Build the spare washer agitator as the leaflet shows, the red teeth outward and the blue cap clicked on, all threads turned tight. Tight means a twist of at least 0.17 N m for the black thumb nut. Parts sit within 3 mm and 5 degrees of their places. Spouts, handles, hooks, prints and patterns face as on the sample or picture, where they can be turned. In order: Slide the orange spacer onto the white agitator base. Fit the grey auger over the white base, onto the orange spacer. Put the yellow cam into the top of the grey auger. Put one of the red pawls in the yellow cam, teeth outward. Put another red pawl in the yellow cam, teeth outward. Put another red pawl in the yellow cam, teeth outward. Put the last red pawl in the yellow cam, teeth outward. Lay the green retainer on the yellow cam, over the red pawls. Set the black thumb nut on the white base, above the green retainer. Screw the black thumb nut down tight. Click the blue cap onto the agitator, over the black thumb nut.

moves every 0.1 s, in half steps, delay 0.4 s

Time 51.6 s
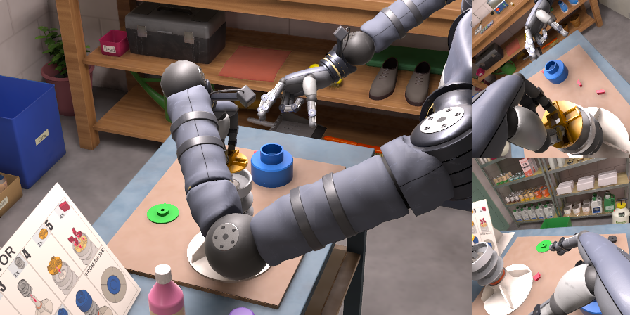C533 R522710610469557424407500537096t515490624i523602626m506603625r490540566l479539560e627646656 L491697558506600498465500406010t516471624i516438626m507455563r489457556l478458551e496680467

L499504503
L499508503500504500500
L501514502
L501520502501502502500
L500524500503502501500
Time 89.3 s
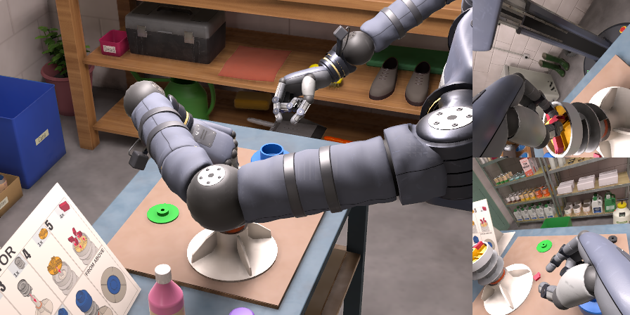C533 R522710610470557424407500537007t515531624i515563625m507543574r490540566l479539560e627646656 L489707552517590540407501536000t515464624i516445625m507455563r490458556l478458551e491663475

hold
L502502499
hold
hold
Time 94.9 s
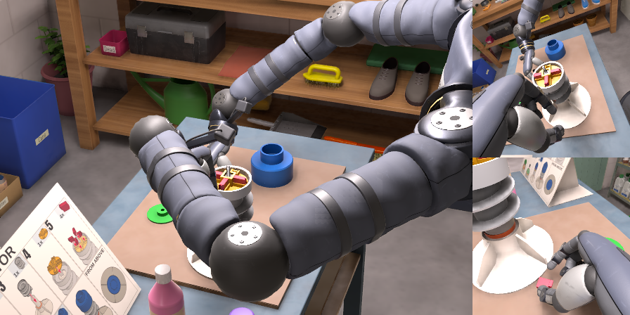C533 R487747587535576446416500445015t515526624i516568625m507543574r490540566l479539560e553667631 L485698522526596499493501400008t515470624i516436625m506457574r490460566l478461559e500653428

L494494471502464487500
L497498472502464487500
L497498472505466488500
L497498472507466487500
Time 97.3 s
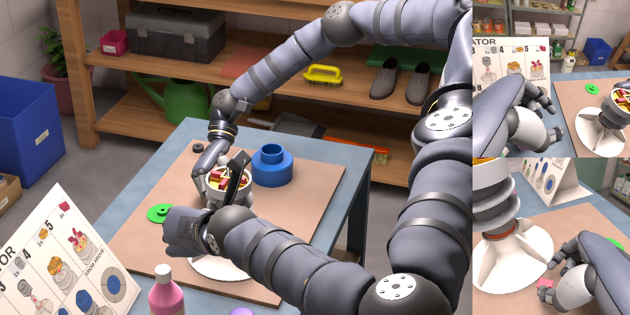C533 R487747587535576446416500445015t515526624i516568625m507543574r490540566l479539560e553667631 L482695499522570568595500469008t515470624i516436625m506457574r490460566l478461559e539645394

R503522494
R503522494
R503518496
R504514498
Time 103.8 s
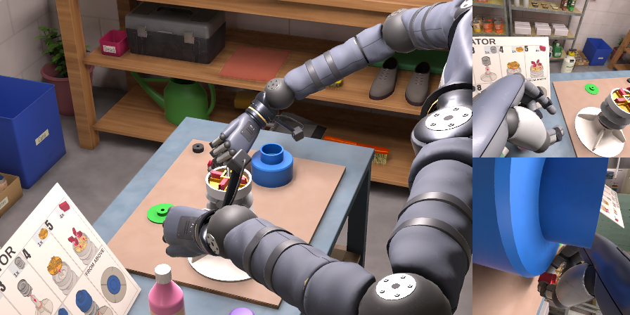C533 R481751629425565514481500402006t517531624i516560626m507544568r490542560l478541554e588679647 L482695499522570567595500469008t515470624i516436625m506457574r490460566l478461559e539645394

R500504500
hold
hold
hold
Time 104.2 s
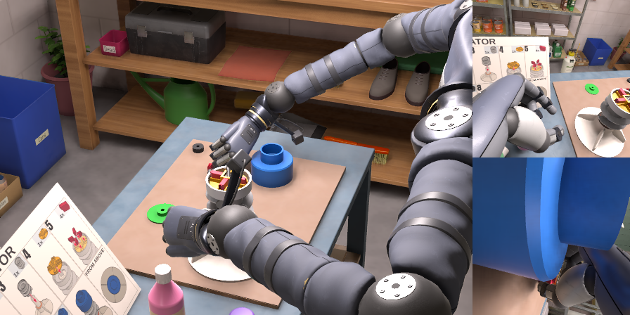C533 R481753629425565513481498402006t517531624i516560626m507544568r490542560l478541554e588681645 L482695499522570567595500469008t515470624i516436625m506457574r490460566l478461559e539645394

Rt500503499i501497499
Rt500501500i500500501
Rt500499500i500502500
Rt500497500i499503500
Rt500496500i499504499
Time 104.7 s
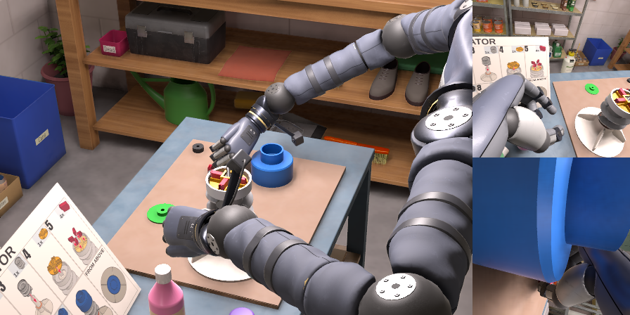C533 R481753629425565513481498402006t517531624i516560626m507544568r490542560l478541554e588682645 L482695499522570567595500469008t515470624i516436625m506457574r490460566l478461559e539645394

Rt500493500i500508499m500500502r500500501l500500501
Rt499496500i500506499m500499503r500499503l501499503
Rm500499503r500498503l501498503
Rm499500502r500499503l501499503
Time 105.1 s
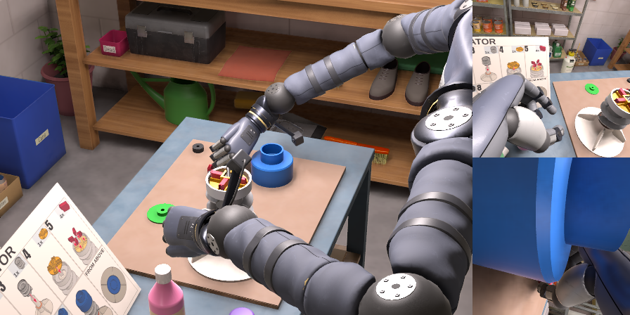C533 R481753629425565513481498402009t516529625i515563626m507544568r490542560l478541554e588682645 L482695499522570567595500469008t515470624i516436625m506457574r490460566l478461559e539645394

Rm499500502r500500502
R502498499m500500502r500500502l500500502
R502494499m500500502
R504488500i500499500m500501502r500500501
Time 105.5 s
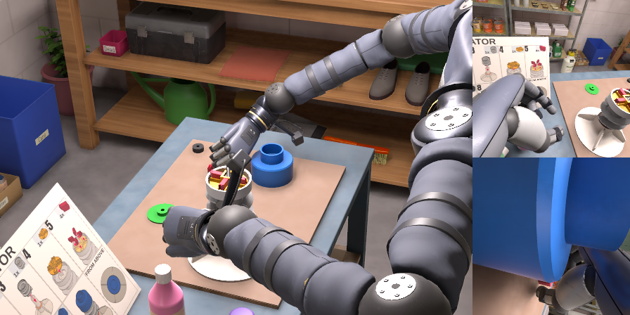C533 R481753629425565513481498402017t516524625i515569625m507543571r490540564l479539558e588682645 L482695499522570567595500469008t515470624i516436625m506457574r490460566l478461559e539645394

R509482500
R511478499
R508478498
R506480499
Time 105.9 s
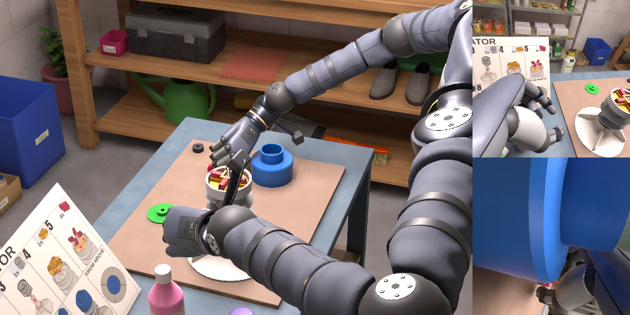C533 R481752629425565513481498402017t516524625i515569625m506543573r490540565l478539559e588681646 L482695499522570567595500469008t515470624i516436625m506457574r490460566l478461559e539645394

R506486499
R503492501
hold
hold
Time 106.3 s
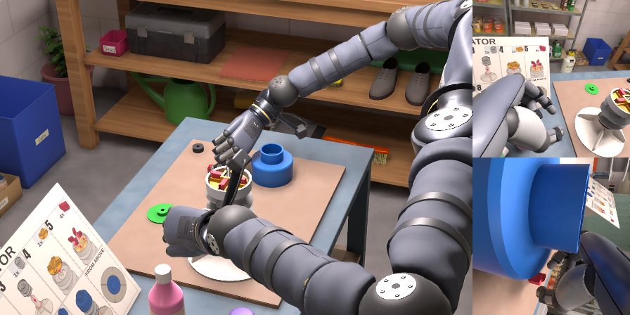C533 R483747628425565513481498402017t516524625i515569625m506544574r490540566l478539560e591677648 L482695499522570567595500469008t515470624i516436625m506457574r490460566l478461559e539645394

hold
R500500500499504498500t500503500i500497500
R501498497499510498500t500505499m500500499
R498498496499520498500t499503500m500500501
R497498495500530496500t500504499i500497499m500500499
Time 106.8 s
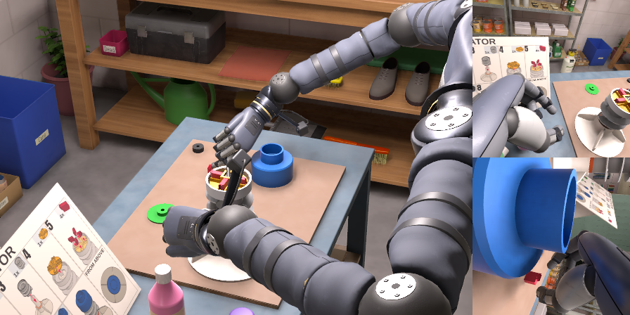C533 R483746629425565513481498402017t516524625i515569625m506544574r490540566l478539560e591677649 L482695499522570567595500469008t515470624i516436625m506457574r490460566l478461559e539645394

R495496494499536494500t500499500i499500500m500500501
R494494492497536495500t500499500
R492494493497536495500
R493494495497538495500
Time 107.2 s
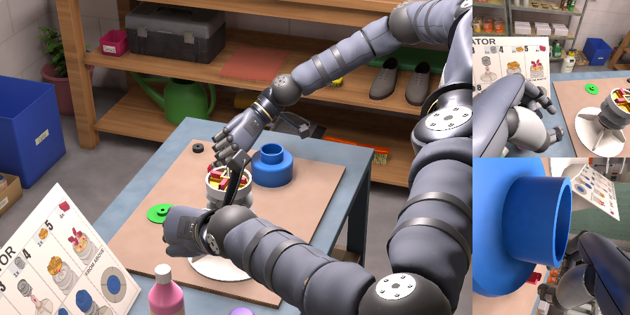C533 R483746628429567523468498405011t515528624i516566625m506543574r490540566l478539560e591674650 L482695499522570567595500469008t515470624i516436625m506457574r490460566l478461559e539645394

R493494495497538495500
R493496495497538495500
R491496496497538495500
R493496495497538495500
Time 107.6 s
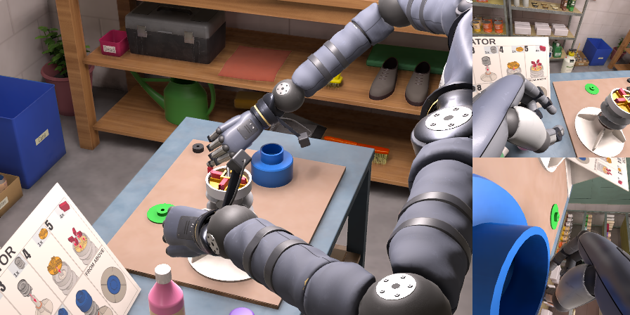C533 R482745628439569538446498416012t515528624i515566625m506543575r490540566l478539560e586666651 L482695499522570567595500469008t515470624i516436625m506457574r490460566l478461559e539645394

R493496495495538496500
R492494493495538496500
R490494494495538496500
R489494497496538497500
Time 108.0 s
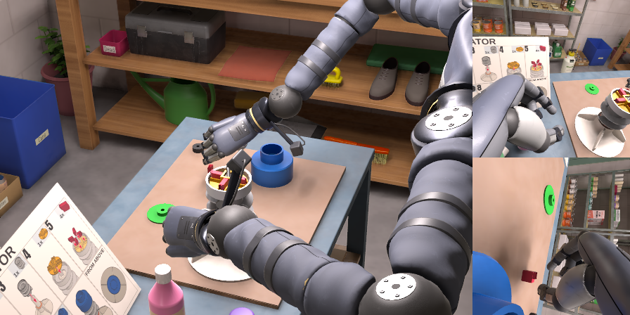C533 R481745627454573551425498434012t515528624i515566625m506543575r490540566l478539560e575657649 L482695499522570567595500469008t515470624i516436625m506457574r490460566l478461559e539645394

R489496497496538497500
R491496496495538498500
R491496496495538498500
R492498497495538498500
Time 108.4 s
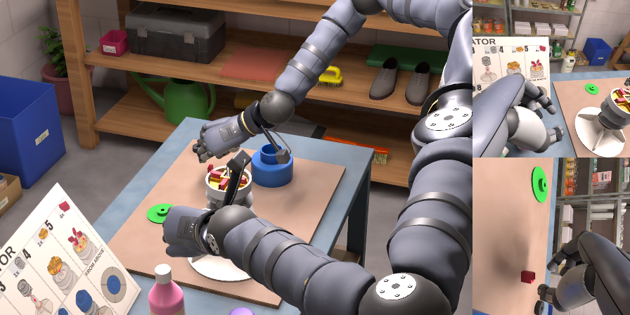C533 R480743626474576560408499461012t515528624i515566625m506543575r490540566l478539560e566656644 L482695499522570567595500469008t515470624i516436625m506457574r490460566l478461559e539645394

R495498498495538498500e471504475
R495498498493538499500
R493498499496536500500
R496500500496532500500
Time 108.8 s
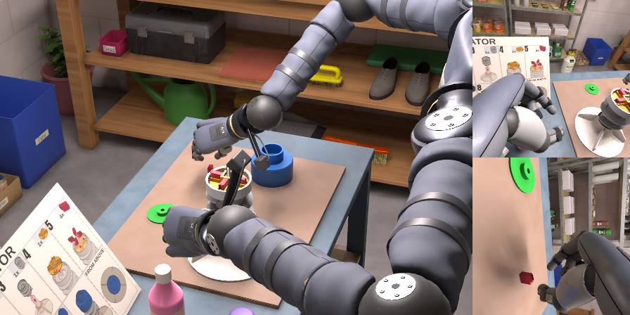C533 R479743626490578561401500485012t515528624i515566625m506543575r490540566l478539560e561657640 L482695499522570567595500469008t515470624i516436625m506457574r490460566l478461559e539645394

R498500501496524500500
R498500501497514499500
R498500501500506500500
hold
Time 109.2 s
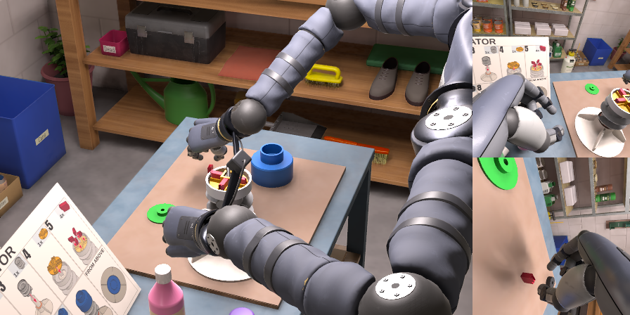C533 R478743625509581558401500515012t515528624i515566625m506543575r490540566l478539560e554660634 L482695499522570567595500469008t515470624i516436625m506457574r490460566l478461559e539644394

hold
hold
R501506502
R501512502
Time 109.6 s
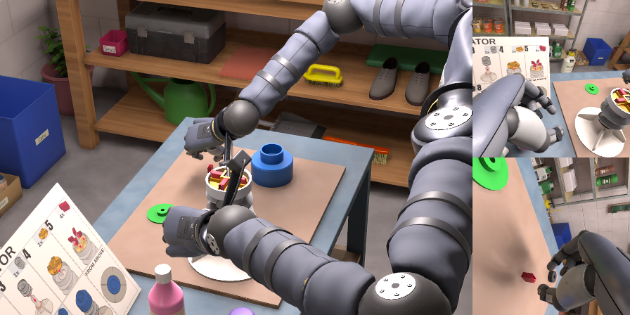C533 R478743625513582556402500522012t515528624i515566625m506543575r490540566l478539560e553661632 L482695499522570567595500469008t515470624i516436625m506457574r490460566l478461559e539644394

R500522504
R500528504e493512490
R501532506
R500528504
R502522504
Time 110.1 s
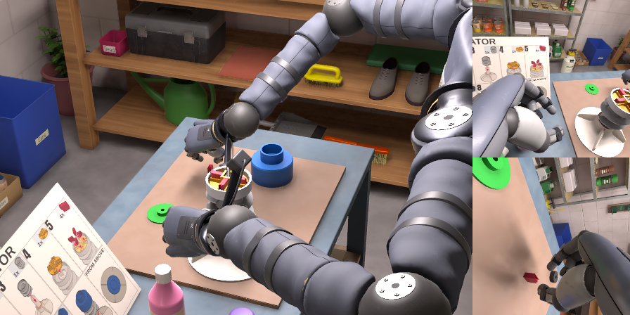C533 R478745626512582556402500521012t515528624i515566625m506543575r490540566l478539560e553662632 L482695499522570567595500469008t515470624i516436625m506457574r490460566l478461559e539644394

R500516504
R502512504
R501506502
hold
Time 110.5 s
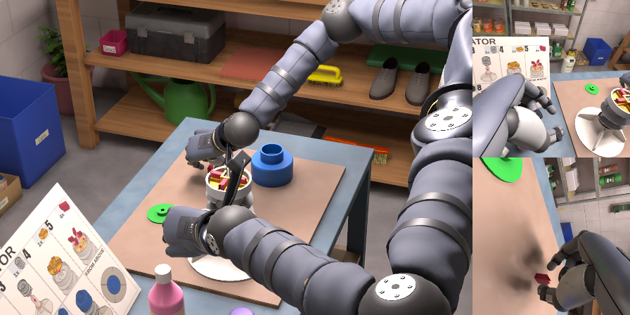C533 R478751627513582556402500522012t515528624i515566625m506543575r490540566l478539560e553665631 L482695499522570567595500469008t515470624i516436625m506457574r490460566l478461559e539645394

hold
R500500500
hold
Rt500503500i501496500
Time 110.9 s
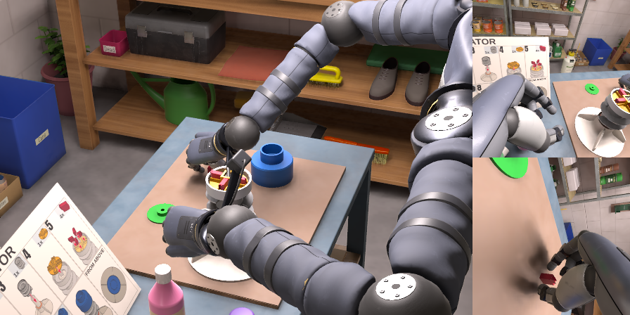C533 R478753627512582556402500521012t515528624i515566625m506543575r490540566l478539560e553666630 L482695499522570567595500469008t515470624i516436625m506457574r490460566l478461559e539645394

Rt500504500i501495500
Rt500504500
Rt500504500i500495500
Rt500503500i500495500
Rt500503500i500495500
Rt500504500i501495500
Ri501495500
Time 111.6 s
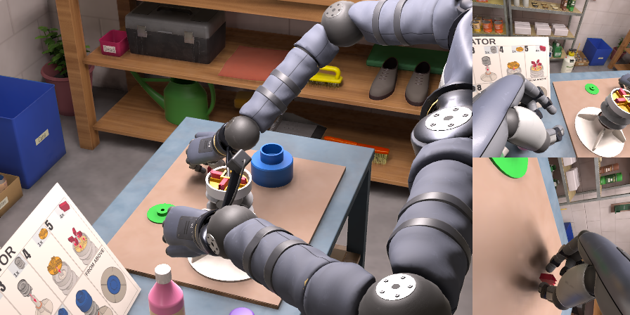C533 R478753627512582556402500521006t515531624i516562625m506543575r490540566l478539560e553666630 L482695499522570567595500469008t515470624i516436625m506457574r490460566l478461559e539645394

Rt499500500i500498500
Rt500504499i501495498m500500499l501500499
Rt501509497i502491496m500500497r500500497l501500497
Rt502512496i502489496
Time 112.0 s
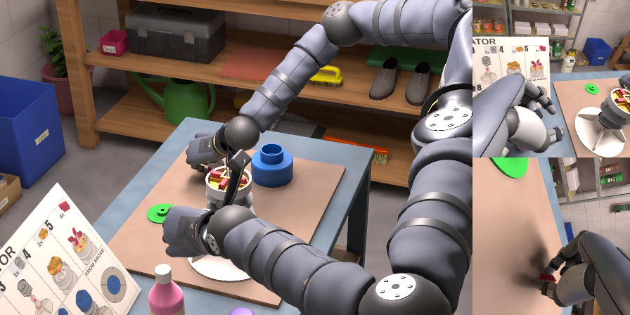C533 R478753627512582556402500521000t515535624i516557626m506543575r490540566l478539560e553666630 L482695499522570567595500469008t515470624i516436625m506457574r490460566l478461559e539645394

Ri501490496m500500497r500500497
Ri501489496m500500497r500500497l501500497
Rm500500497
R500496500m500500497r500500497
